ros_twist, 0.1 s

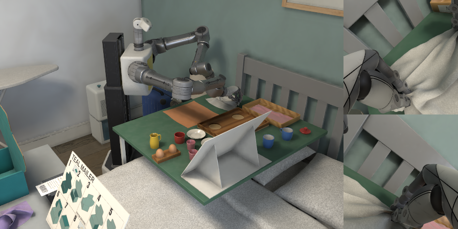R 701 -128 46, 45 28 -85, 72 45 53, 0, tips 17 41 136, 25 53 135, 6 52 136, -11 51 132. L 586 -5 22, 0 0 -100, -87 -49 0, 0, tips 17 -42 136, 25 -55 136, 6 -54 136, -11 -51 132. Base. Camera 449 -2114 978, -8 88 -47, 100 8 -1

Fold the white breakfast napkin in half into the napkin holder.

right_twist: {linear: {x: 0.004, y: 0.000, z: 0.009}, angular: {x: 0.00, y: 0.00, z: 0.00}}
right_gripper: {position: 0.000}
right_thumb: {thumb_x: 0.000, thumb_y: 0.000, thumb_z: 0.000}
right_index: {index_x: 0.000, index_y: 0.000, index_z: 0.000}
right_middle: {middle_x: 0.000, middle_y: 0.000, middle_z: 0.000}
right_ring: {ring_x: 0.000, ring_y: 0.000, ring_z: 0.000}
left_twist: {linear: {x: -0.001, y: -0.001, z: 0.016}, angular: {x: 0.00, y: 0.00, z: 0.00}}
left_gripper: {position: 0.000}
left_thumb: {thumb_x: 0.000, thumb_y: -0.015, thumb_z: -0.010}
left_index: {index_x: 0.000, index_y: 0.009, index_z: -0.004}
left_middle: {middle_x: 0.006, middle_y: 0.014, middle_z: -0.005}
left_ring: {ring_x: 0.000, ring_y: 0.000, ring_z: 0.000}
cmd_vel: {linear: {x: 0.000, y: 0.000}, angular: {z: 0.00}}
